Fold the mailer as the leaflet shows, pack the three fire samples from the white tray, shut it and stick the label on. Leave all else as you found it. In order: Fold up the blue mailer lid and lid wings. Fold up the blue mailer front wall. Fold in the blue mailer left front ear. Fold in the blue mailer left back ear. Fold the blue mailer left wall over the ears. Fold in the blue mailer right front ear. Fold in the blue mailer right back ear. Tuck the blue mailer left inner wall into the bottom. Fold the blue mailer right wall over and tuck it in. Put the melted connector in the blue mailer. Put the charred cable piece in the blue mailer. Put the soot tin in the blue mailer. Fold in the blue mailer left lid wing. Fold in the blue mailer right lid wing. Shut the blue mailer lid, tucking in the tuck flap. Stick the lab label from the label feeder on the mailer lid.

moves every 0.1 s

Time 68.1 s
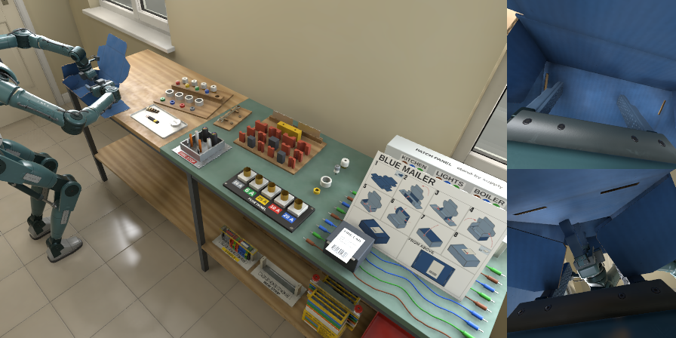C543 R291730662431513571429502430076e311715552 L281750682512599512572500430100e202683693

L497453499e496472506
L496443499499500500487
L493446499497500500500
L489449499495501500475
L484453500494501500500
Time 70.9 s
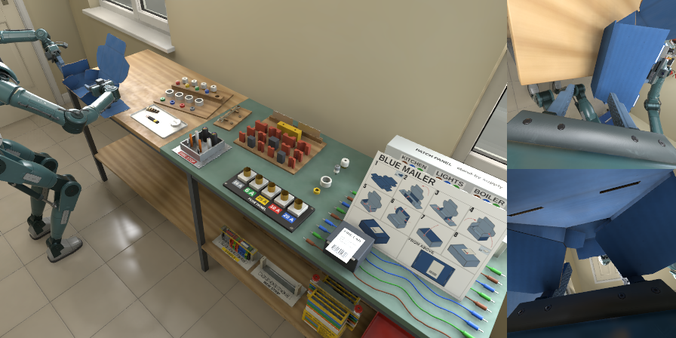C543 R290730663430514570429502430076e312714552 L236731697549572451551431449062e139687701

hold
hold
hold
L508499493498500498500
L514497485496499497500
L518497482495499496500
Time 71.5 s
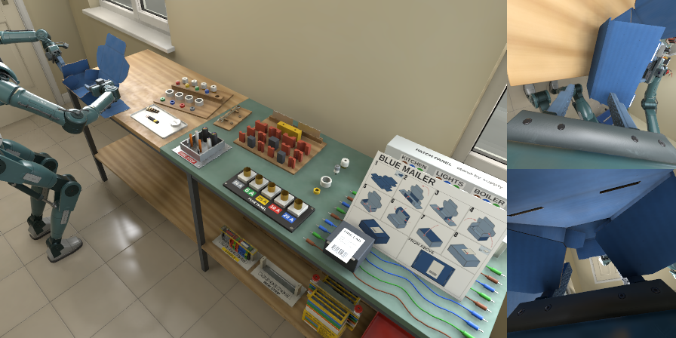C543 R290730663430514570429502430076e312714552 L239730694551570449549428451062e140688701

L518498482495500496500
L519501483496500496500
R501509500499500501489 L518502484496500496503
R501510500 L513502488497500497503
R501512500498500501476 L508502493e504499501
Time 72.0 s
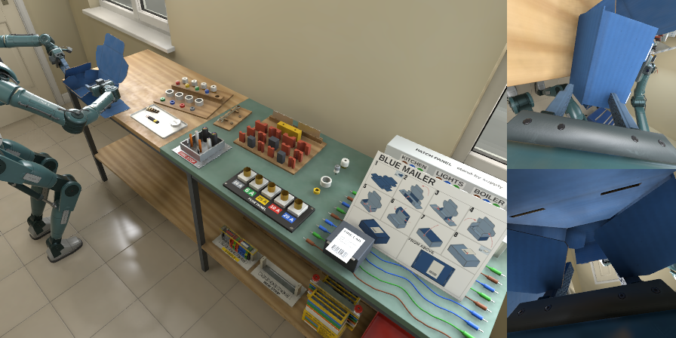C543 R290731663431515570429502430065e312714552 L248730686556562445544422456065e144692701

R500512499498500501500 L505501496499500499500
R500511500498499500484 L505500496
R500512500 L505501496
R501512500499500500486 L505501496500500500503
R501513500499500499500 L505501497
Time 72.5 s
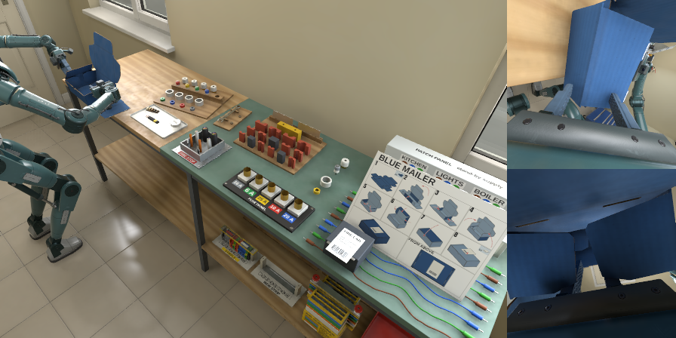C543 R290734663431517570429503429027e311714553 L250730683556561444543421457068e146692701

R501513500499500498487 L505500496
R501515500499500498500 L505500496
R501514500499500499500 L505501496
R501513500499500499500
hold
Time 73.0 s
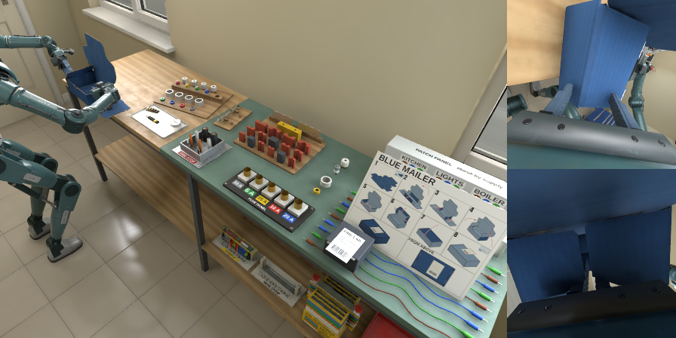C543 R290736663432521570429506430012e311714553 L252730681556561444543421457068e147692702

hold
hold
hold
L506505494504501505507
L510509488508502510512
L510513488509503513500
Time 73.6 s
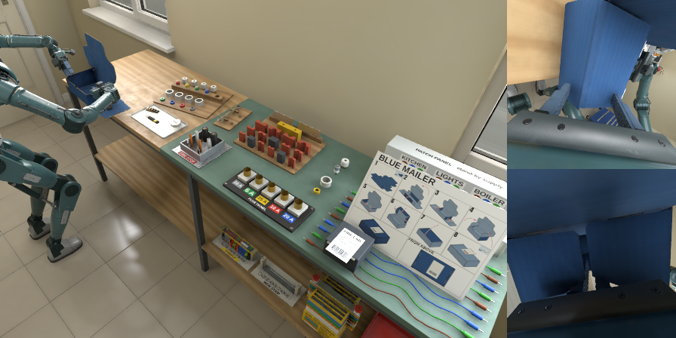C543 R290736663432522570429506430012e311714553 L254732679551568447548426452080e151691703

L507516493509504515496
L504516497508505516500
L503517498507505517488
L502515499505505517500
L502514499504506517490
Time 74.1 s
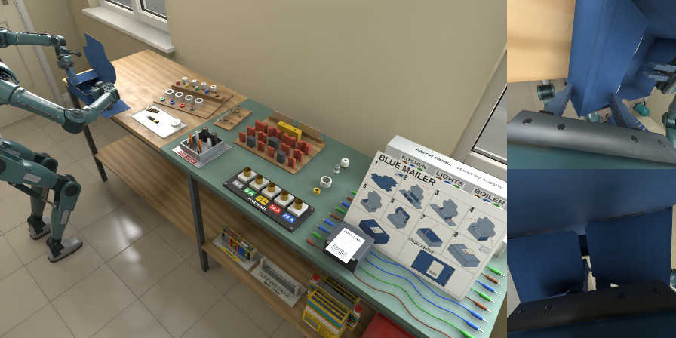C543 R290736663432522570429506430013e311714553 L255738678524586456562451439068e167687704

L501512499503505518500
L501510499503504518490
L500509501502504518490e533493493
L499507501502504517490e533493492
L498506503502503518490e530496490
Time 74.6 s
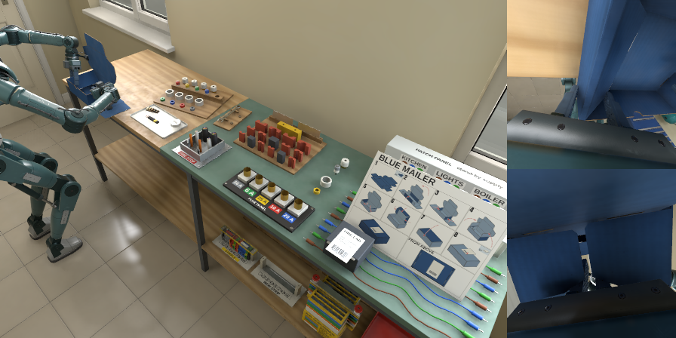C543 R290736663432522570429506430013e311714553 L254742679491592461569478431044e185683701

L497505504502502517490e528497490
L496503506504500515490
L495501505506500512490
L496501505505500508483
L497501504503500505490
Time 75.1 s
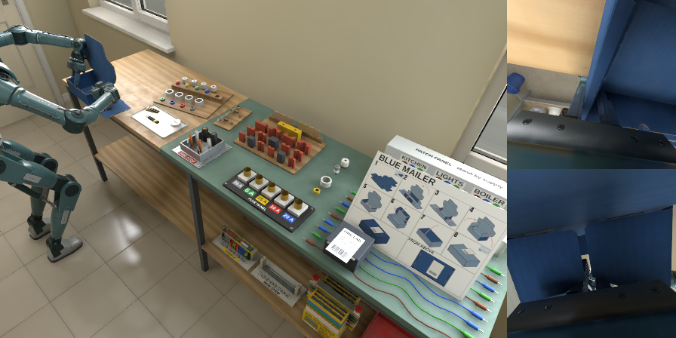C543 R290736663432522570429506430013e312714553 L252742680468589468570500429024e196681697

L497502505503500504490
L496503506504500505490
L495504506505500506490
L494504506505500506500
L494504506
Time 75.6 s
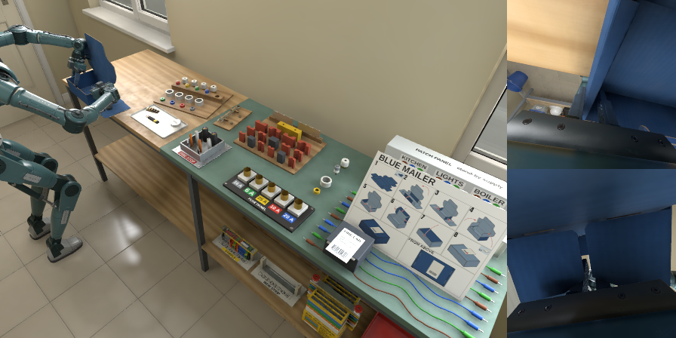C543 R290736663432522570429506430013e312714553 L252742681466589470571503429022e196680697

hold
L496504505504500505490
L496504504504500504491
L497504504503500504492
L497504503502500503492
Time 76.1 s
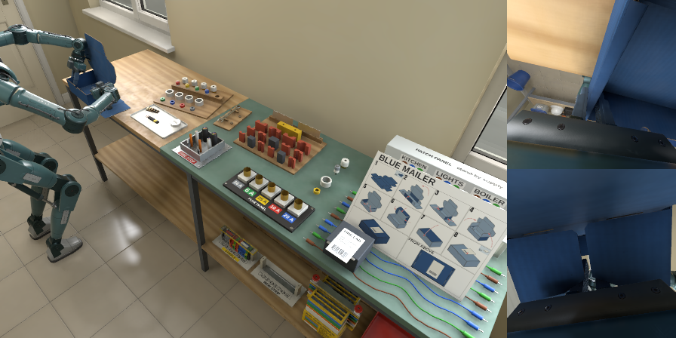C543 R290736663432522570429506430013e312714553 L251742682464589472571506429014e197680697

L498505502502501503493
L499505501502501503495
L499505501502500503495
L499505501502500503495
L499505501502501502507
hold
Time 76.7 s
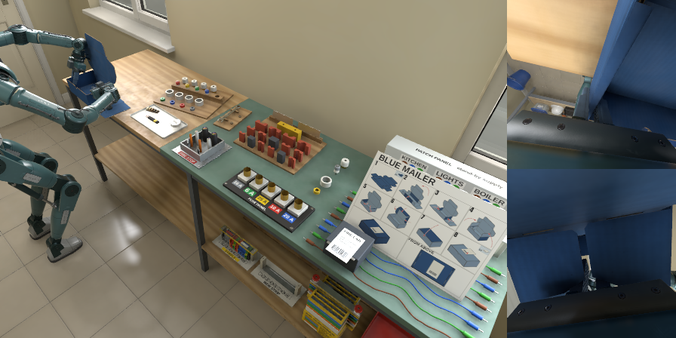C543 R290736663432522570429506430013e312714553 L251742682464589472571506429010e196680697

hold
L500509501500500500507
L500514501498500498500
L500517500496500497507
L499518500496500498500
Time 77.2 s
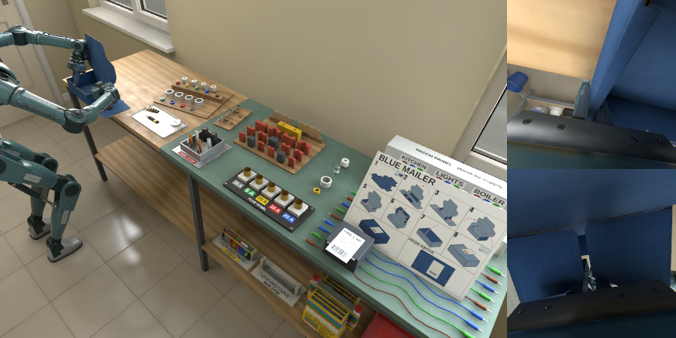C543 R290736663432522570429506430013e312714553 L251745682467589470571502429010e195682697

L500517501498500499507
L500515501
L500516501
L499518500
L498520500
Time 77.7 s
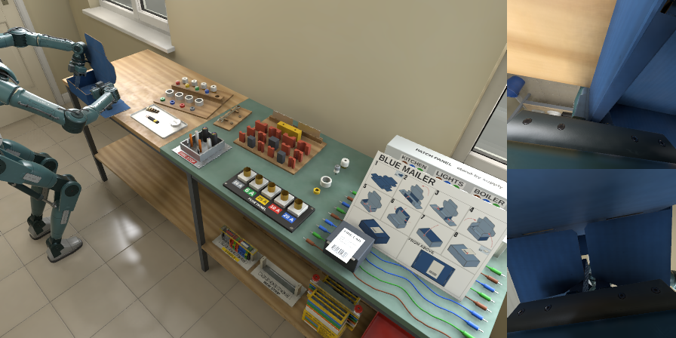C543 R290736663432522570429506430012e311714553 L251748682471591471570500429010e194683697

L497522499
L496522499
L496520498
hold
hold
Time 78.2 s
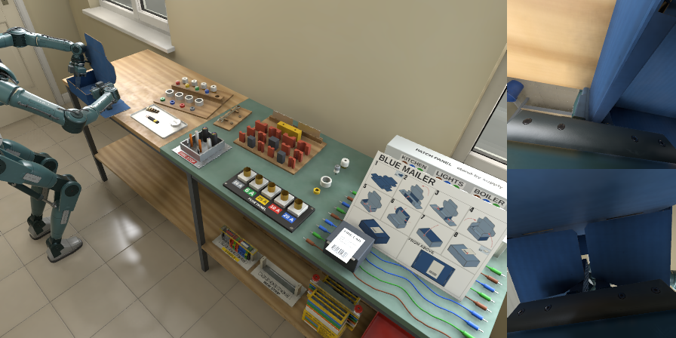C543 R290736663432522570429506429012e311714553 L252749683473593474570500429010e194684698

R506491494499499500500 L496516498493500507490
R511474488500498496503 L497513498
R516471482502496490497 L497510498
R519481479502495486494 L497507499e511503494
R521489477501494484500 L497507499
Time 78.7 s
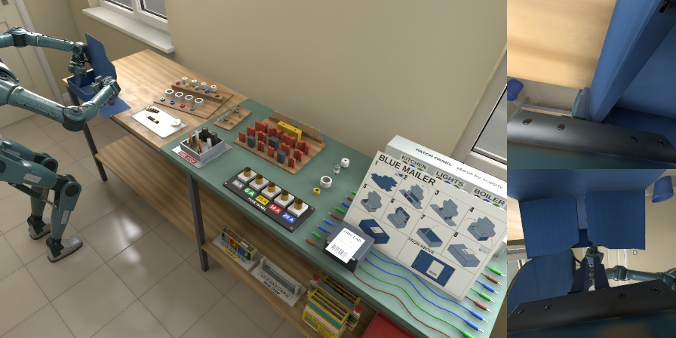C543 R296726656432530567434516426008e316706547 L252749683472592473571500429009e194683698

R521492476501494483500
R520493477501494482500
R520493477502494482500
R519495477502493483500
R517498477502492484503
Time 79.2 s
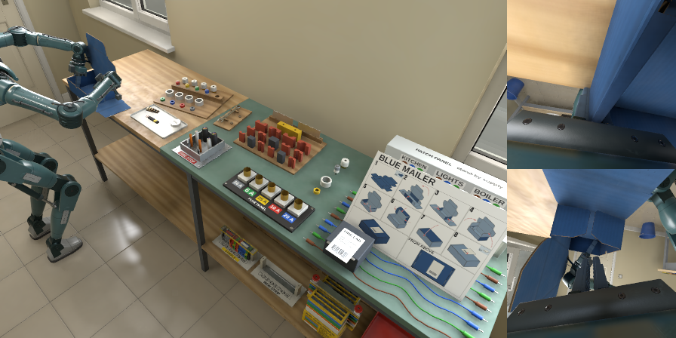C543 R306722643438550561452538421008e319697538 L252749683472592473571500429009e194682697

R514501479503490485503
R513503479503489485503
R511504479503489485496
R511505479504489486495
R510506480504488487500e500489489
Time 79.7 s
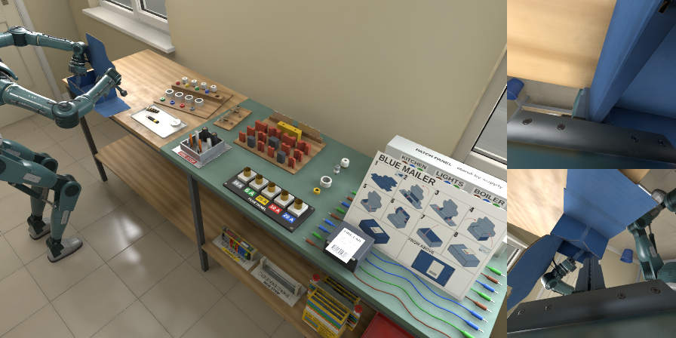C543 R312722631443563553481553417002e318692532 L252749683472592473571500429009e194682697

R511506480503488486495e499490488
R511505480503489486500
R510505480504489486500
R510506480504488486500
R511507480503488486500
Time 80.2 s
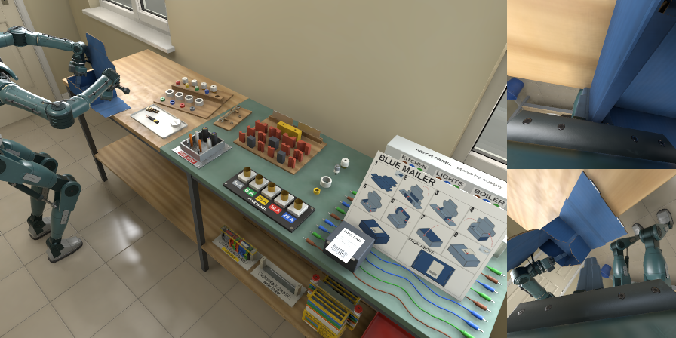C543 R318725619450573546513559421000e317688525 L252749683472592473571500429009e194682697

R511511482503488487500
R510515484503488487500
R510522486503487488500
R510529489503486488500
R510535492503486489500
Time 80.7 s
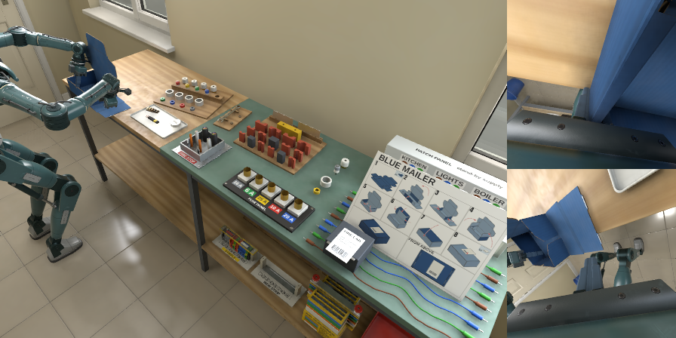C543 R323734610459582540545557431000e316687520 L252749683472592473571500429009e194682697

R507538495502487489500
R502540500500491492500
R496539506499496495500
R493532509499499497500
R492526509
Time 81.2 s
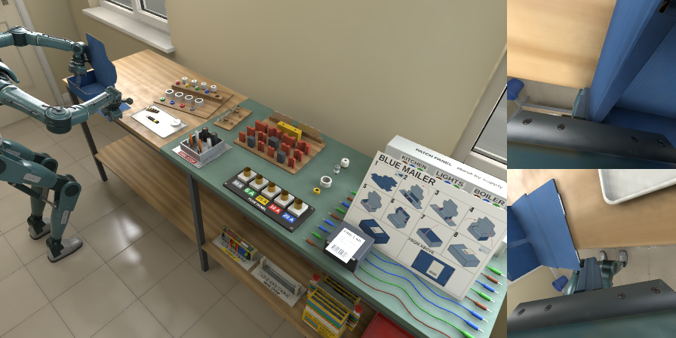C543 R323753611464586535562550439000e315693523 L252749683472592473571500429009e194682698

R492523509
R493521508
R495500506e502498503
R497477504
R497463506
